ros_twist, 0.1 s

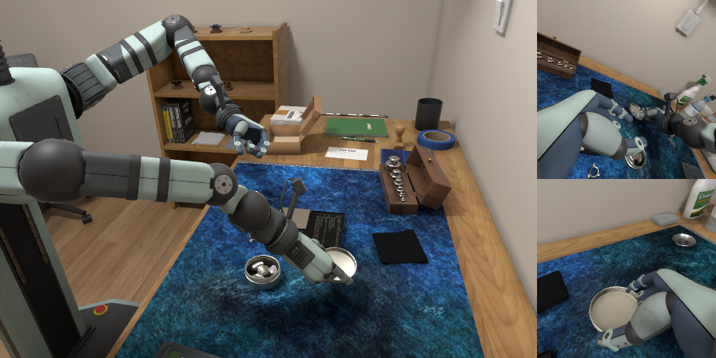R 743 -76 61, 38 62 -68, 69 -69 -24, 47, tips 13 -1 104, 13 79 105, 5 38 53, -9 35 48. L 555 63 212, 17 -95 -26, -94 -23 25, 15, tips 13 -20 105, 13 -59 105, 6 -36 62, -9 -34 55. Camera 771 -644 562, -22 84 -49, 97 22 -5

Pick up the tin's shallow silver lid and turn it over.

right_twist: {linear: {x: -0.066, y: 0.027, z: 0.092}, angular: {x: 0.65, y: 0.38, z: -0.14}}
right_gripper: {position: 0.032}
right_thumb: {thumb_x: 0.000, thumb_y: 0.000, thumb_z: 0.000}
right_index: {index_x: 0.000, index_y: 0.000, index_z: 0.000}
right_middle: {middle_x: 0.000, middle_y: 0.000, middle_z: 0.000}
right_ring: {ring_x: 0.000, ring_y: 0.000, ring_z: 0.000}
left_twist: {linear: {x: 0.001, y: -0.021, z: 0.004}, angular: {x: 0.00, y: 0.00, z: 0.00}}
left_gripper: {position: 0.015}
left_thumb: {thumb_x: 0.000, thumb_y: 0.000, thumb_z: 0.000}
left_index: {index_x: 0.000, index_y: 0.000, index_z: 0.000}
left_middle: {middle_x: 0.000, middle_y: 0.000, middle_z: 0.000}
left_ring: {ring_x: 0.000, ring_y: 0.000, ring_z: 0.000}
